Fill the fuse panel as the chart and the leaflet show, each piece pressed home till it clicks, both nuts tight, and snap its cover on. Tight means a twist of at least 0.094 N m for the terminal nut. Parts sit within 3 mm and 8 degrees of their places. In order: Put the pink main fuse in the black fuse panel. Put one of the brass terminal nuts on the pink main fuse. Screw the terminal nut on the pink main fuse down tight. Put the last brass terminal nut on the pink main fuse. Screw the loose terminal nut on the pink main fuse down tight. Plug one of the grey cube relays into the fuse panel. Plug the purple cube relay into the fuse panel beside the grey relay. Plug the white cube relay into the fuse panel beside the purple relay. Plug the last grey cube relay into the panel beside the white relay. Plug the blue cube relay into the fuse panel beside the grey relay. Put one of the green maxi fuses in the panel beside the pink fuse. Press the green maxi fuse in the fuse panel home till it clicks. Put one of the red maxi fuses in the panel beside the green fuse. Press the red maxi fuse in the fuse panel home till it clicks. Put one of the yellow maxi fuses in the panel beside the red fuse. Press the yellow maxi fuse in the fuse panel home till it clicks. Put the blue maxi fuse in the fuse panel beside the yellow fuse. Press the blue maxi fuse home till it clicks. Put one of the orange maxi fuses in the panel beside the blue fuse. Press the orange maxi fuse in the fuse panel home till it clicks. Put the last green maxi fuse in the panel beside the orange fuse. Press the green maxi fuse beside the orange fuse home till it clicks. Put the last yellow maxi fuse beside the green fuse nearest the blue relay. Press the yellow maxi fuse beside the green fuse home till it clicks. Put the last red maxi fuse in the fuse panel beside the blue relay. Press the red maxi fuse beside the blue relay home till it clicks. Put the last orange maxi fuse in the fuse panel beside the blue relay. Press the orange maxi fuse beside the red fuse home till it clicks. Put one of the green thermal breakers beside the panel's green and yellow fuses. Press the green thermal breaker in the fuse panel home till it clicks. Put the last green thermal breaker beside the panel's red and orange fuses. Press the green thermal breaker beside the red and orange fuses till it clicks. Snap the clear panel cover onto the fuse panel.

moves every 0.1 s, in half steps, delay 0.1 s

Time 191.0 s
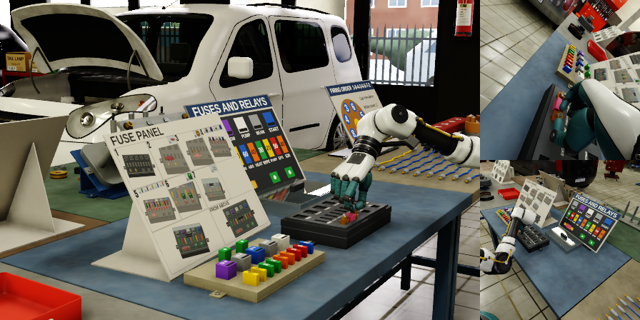C511 R566603608494599488459486410007t518531606i518563608m506543574r490540565l478539559e651570635

R501498496498426499500
R503500495499436498500
R503500497500440500500
R503498497500460500500
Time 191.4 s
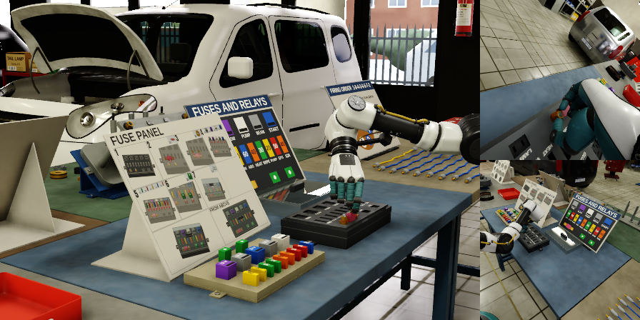C511 R566604607502599485509485402007t518531606i518563608m506543574r490540566l478539559e635558625

hold
hold
hold
hold
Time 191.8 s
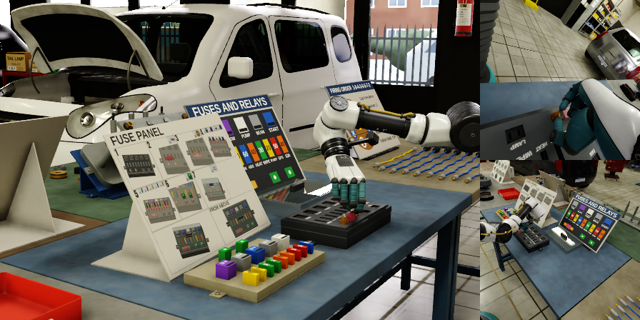C511 R566604607504599485521485404007t518531606i518563608m506543574r490540566l478539559e633555623

Rt500505500i501495500
R503496497500502500500
R503496497500504500500i501494500
R504496499501508502500t500500498i500498498
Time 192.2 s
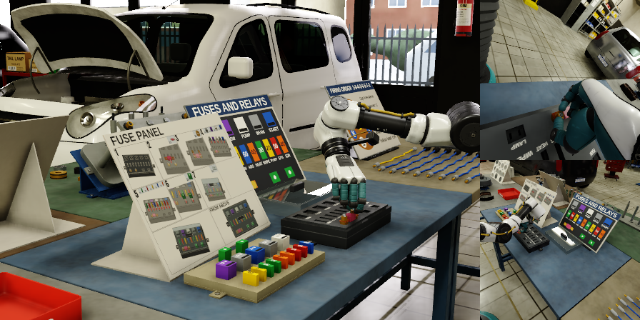C511 R566604607504599485521485403003t518534607i519560609m506543574r490540566l478539559e633556624

R504498499501530502500t501505496i501494495m500500498r500501498l501500498
R502498501500552500500t502510494i502490493m500500497r500500497
R505498503500566500500t501511495m500500497l501500497
R505498503500576500500i501489494m500500497r500500497
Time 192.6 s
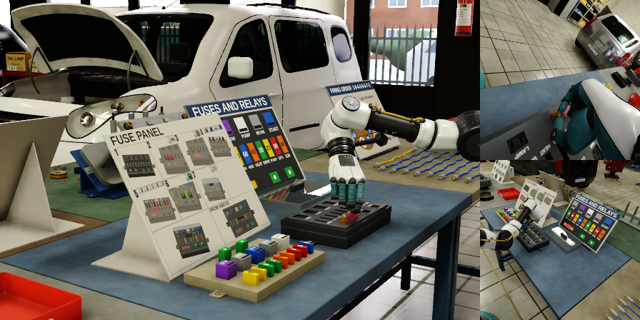C511 R565604607500599486496486401002t518534606i519559607m506544572r491540563l479539557e644566631

R504498501500592500500t502511494i501489494m500500497l500500498
R504498501500602500500m500500497r499500497l500500498
R504498501499602502500m500500497r499500497l500501498
R506498500499598502500
